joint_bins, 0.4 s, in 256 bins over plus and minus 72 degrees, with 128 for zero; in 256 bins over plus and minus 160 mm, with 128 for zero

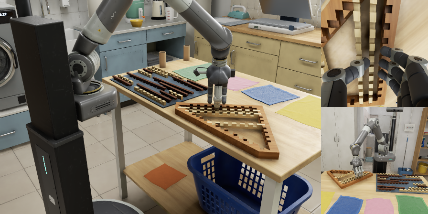R joints 48 29 6 104 -9 53 -96, 479 -351 63, 9 6 -99, 81 58 11, 18, tips 0 -22 175, 30 21 178, 0 20 178, -30 19 178. Torso joints 753. Base. Camera -572 -1050 612, 65 64 -42, 70 -72 -2

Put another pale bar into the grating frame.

110 121 127 135 128 126 157 24 128 131 127 128 126 127 128 126 127 128 126 128 128 128 128 128
